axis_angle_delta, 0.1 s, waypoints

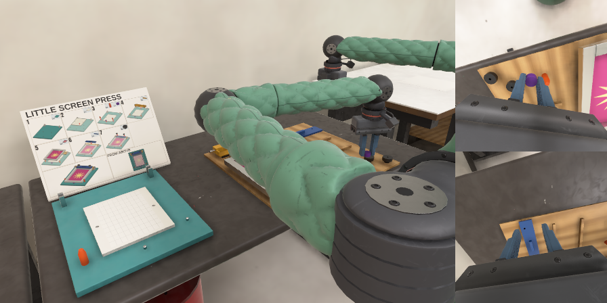R 884 -442 889, 0 0 -100, -100 -8 0, 44. L 557 -303 821, 0 0 -100, 42 91 0, 23. Base. Camera -89 522 1322, 80 -40 -45, -46 -88 -5

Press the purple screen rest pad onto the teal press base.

right position: 0.0 0.0 -0.1; rotation: -0.16 0.15 0.97 0.6
left position: 0.2 8.9 2.0; rotation: 0.06 0.02 -1.00 0.4; gripper: 0.0
base: 0.0 0.0 -0.1
